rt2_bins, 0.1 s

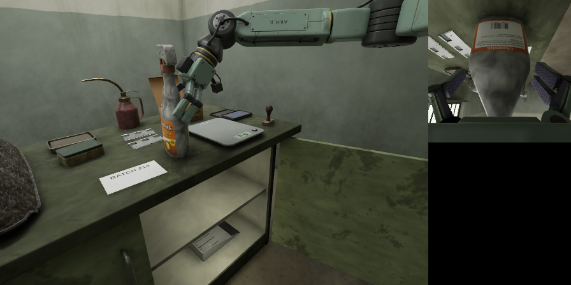R 579 502 686, -33 55 -77, -86 -52 0, 120. Camera 57 360 824, 92 6 -39, 5 -100 -4

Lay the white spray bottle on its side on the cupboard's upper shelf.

0 128 128 128 128 128 128 85
